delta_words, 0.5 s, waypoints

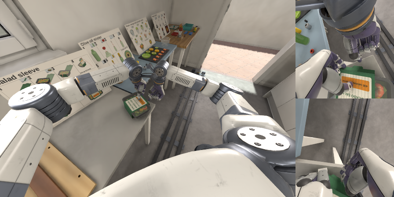R 14 496 421, -56 72 -40, 59 69 42, 0, tips 21 44 80, 17 47 124, 6 44 74, -10 40 66, -22 39 59. L -43 463 420, -10 95 -31, -30 -33 -90, 26, tips 14 -18 124, 15 -75 125, 7 -43 74, -10 -40 66, -21 -39 59. Base. Camera 1305, 0 76 65, 100 0 0

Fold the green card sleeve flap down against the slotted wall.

R left 9 up 1 near 5 tipaway 0t500499500i500500500m500500500r500500500l500500500 L left 2 down 6 ccw 3 close 15t505490499i500503500m500500500r500500500l500500500 B500500500
